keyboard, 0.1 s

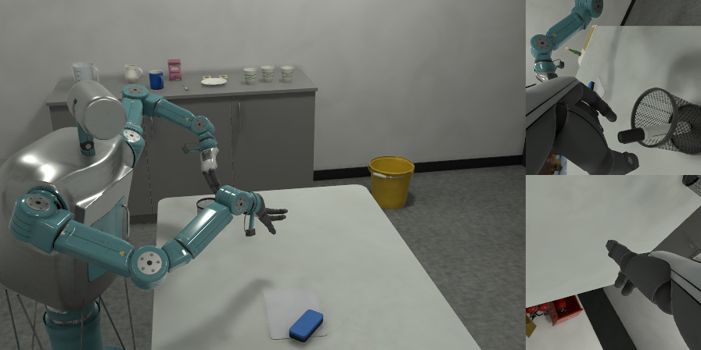R 72 796 1523, 97 16 20, -25 54 80, 0, tips 65 96 79, 23 81 105, 5 84 111. L -161 848 1793, 33 94 -12, -1 13 99, 32, tips 15 -14 124, 15 -80 125, 6 -43 72. Camera 1724, 0 40 91, 100 1 0

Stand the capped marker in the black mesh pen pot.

L> d2 r14 w1 z7
